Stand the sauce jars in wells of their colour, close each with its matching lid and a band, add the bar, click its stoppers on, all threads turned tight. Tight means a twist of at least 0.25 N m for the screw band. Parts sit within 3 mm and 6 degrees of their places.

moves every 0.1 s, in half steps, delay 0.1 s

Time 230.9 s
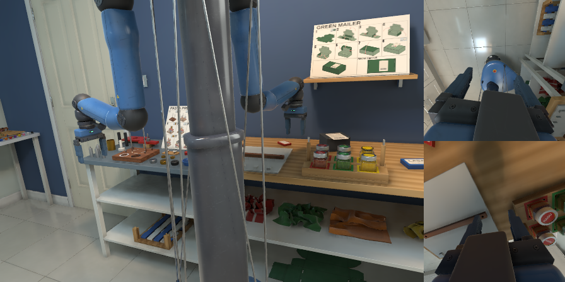C515 R590591594500600499582499443061e536539537 L368589543500600500563500577094e429540493

R415514568502476502500
R417516568502476500500
R417518568500476500500
R417520568500476502500
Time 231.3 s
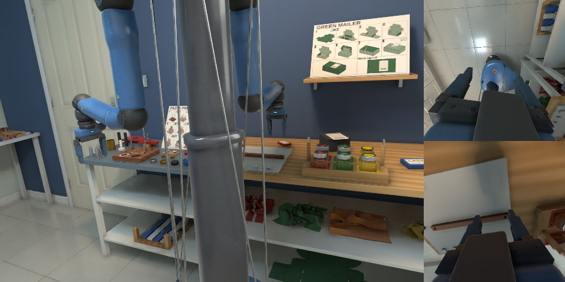C515 R569595611501600499592499462061e534539540 L368589543500600500563500577094e429540493

R419524568502478502500
R419526568502478502500
R419526568500476502500
R419526568500476502500
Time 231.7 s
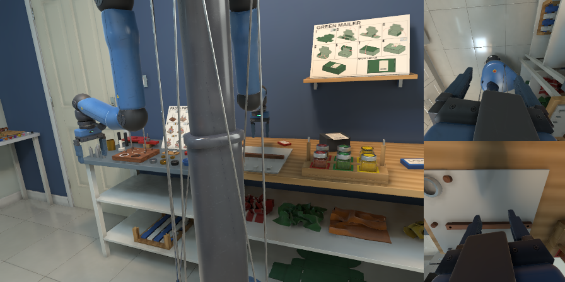C515 R551600626500600499598499479061e533538548 L368589543500600500563500577094e429540493

R419526568502476502500
R419526566502476502500
R419526566500478500500
R421524566500478500500
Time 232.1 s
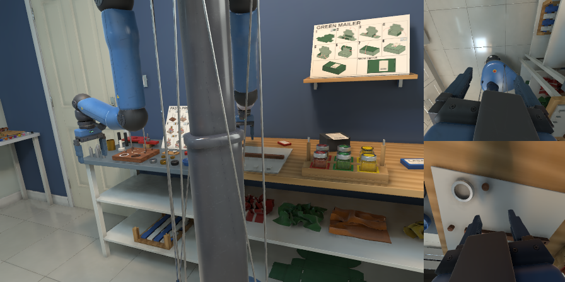C515 R535606638500600499600500495061e531535558 L368589543500600500563500577094e429540493

R434520556502480502500
R452514540502486502500
R472508521500492502500
R489502507
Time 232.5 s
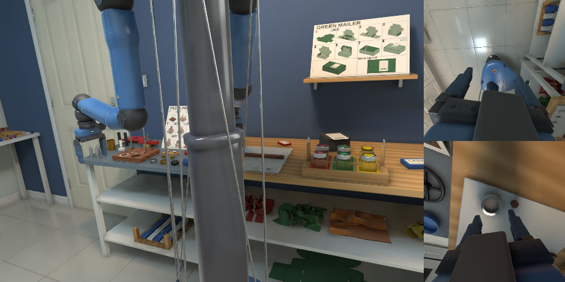C515 R522610649500600499600500508061e527530572 L368589544500600500563500577094e429540493

hold
R502498500
hold
hold
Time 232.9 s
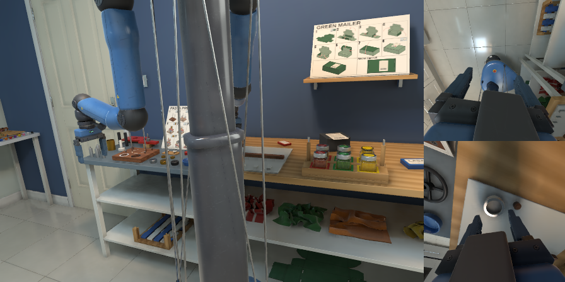C515 R521610649500600499600500509061e527529573 L368589543500600500563500577094e429540493

hold
hold
R500510504
R501520508
